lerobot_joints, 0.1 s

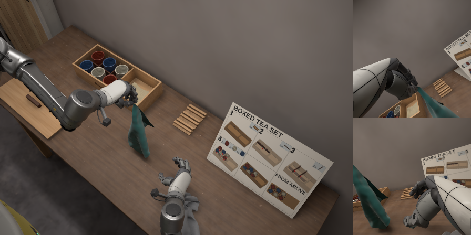R joints 39 74 -66 123 -11 -23 145, 598 -166 176, 22 79 -57, 98 -15 15, 59, tips 12 13 134, 25 88 135, 6 89 135, -11 89 131. L joints 107 53 -92 127 46 -82 107, 643 47 364, 37 1 -93, -93 -2 -37, 0, tips 18 -46 132, 25 -60 136, 6 -55 134, -11 -53 132. Torso joints 697. Base. Camera 230 -558 1300, 41 38 -83, 66 -75 -2
{"right_j1.pos": 39.4, "right_j2.pos": 74.4, "right_j3.pos": -65.8, "right_j4.pos": 123.4, "right_j5.pos": -10.6, "right_j6.pos": -23.3, "right_j7.pos": 144.8, "right_grip.pos": 57, "right_thumb_x.pos": 12.4, "right_thumb_y.pos": 13.1, "right_thumb_z.pos": 133.9, "right_index_x.pos": 24.6, "right_index_y.pos": 88.3, "right_index_z.pos": 135.4, "right_middle_x.pos": 6.4, "right_middle_y.pos": 88.7, "right_middle_z.pos": 135.0, "right_ring_x.pos": -11.1, "right_ring_y.pos": 89.2, "right_ring_z.pos": 131.2, "left_j1.pos": 106.8, "left_j2.pos": 53.5, "left_j3.pos": -91.5, "left_j4.pos": 127.5, "left_j5.pos": 46.1, "left_j6.pos": -82.0, "left_j7.pos": 107.2, "left_grip.pos": 0, "left_thumb_x.pos": 17.9, "left_thumb_y.pos": -45.9, "left_thumb_z.pos": 132.5, "left_index_x.pos": 24.8, "left_index_y.pos": -59.7, "left_index_z.pos": 135.6, "left_middle_x.pos": 6.4, "left_middle_y.pos": -55.1, "left_middle_z.pos": 133.7, "left_ring_x.pos": -11.0, "left_ring_y.pos": -53.5, "left_ring_z.pos": 131.7, "t1.pos": 696.6, "forward.pos": 0.0, "left.pos": 0.0, "turn_left.pos": 0.0}

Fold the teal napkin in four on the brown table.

{"right_j1.pos": 38.3, "right_j2.pos": 74.0, "right_j3.pos": -64.4, "right_j4.pos": 122.7, "right_j5.pos": -10.9, "right_j6.pos": -22.1, "right_j7.pos": 145.5, "right_grip.pos": 57, "right_thumb_x.pos": 12.1, "right_thumb_y.pos": 13.4, "right_thumb_z.pos": 133.9, "right_index_x.pos": 24.6, "right_index_y.pos": 88.4, "right_index_z.pos": 135.4, "right_middle_x.pos": 6.4, "right_middle_y.pos": 88.7, "right_middle_z.pos": 135.0, "right_ring_x.pos": -11.1, "right_ring_y.pos": 89.3, "right_ring_z.pos": 131.2, "left_j1.pos": 107.4, "left_j2.pos": 53.6, "left_j3.pos": -91.1, "left_j4.pos": 127.0, "left_j5.pos": 46.4, "left_j6.pos": -81.9, "left_j7.pos": 106.0, "left_grip.pos": 0, "left_thumb_x.pos": 17.7, "left_thumb_y.pos": -53.6, "left_thumb_z.pos": 129.4, "left_index_x.pos": 23.2, "left_index_y.pos": -51.9, "left_index_z.pos": 132.9, "left_middle_x.pos": 6.3, "left_middle_y.pos": -54.9, "left_middle_z.pos": 133.5, "left_ring_x.pos": -11.0, "left_ring_y.pos": -52.9, "left_ring_z.pos": 131.6, "t1.pos": 696.6, "forward.pos": 0.0, "left.pos": -0.1, "turn_left.pos": 0.0}
